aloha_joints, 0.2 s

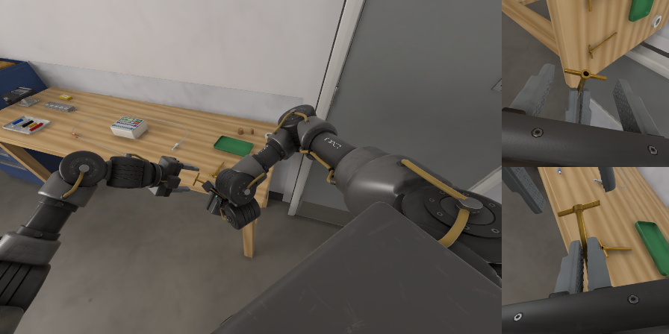R joints 74 26 -109 123 -69 -93 -45, 539 -152 137, 91 10 -39, 33 -74 59, 7. L joints 61 5 -54 77 -69 -21 -26, 578 -107 165, 15 -68 -72, 23 -68 70, 66. Torso joints 777. Camera 116 -44 672, 57 -38 -73, -55 -83 0
[1.058, 0.087, -0.939, 1.346, -1.197, -0.358, -0.453, 0.60, 1.293, 0.453, -1.911, 2.152, -1.213, -1.627, -0.794, 0.06, 0.777]

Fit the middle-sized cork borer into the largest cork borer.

[1.052, 0.057, -0.963, 1.294, -1.158, -0.368, -0.494, 0.60, 1.291, 0.454, -1.909, 2.153, -1.211, -1.628, -0.797, 0.00, 0.777]
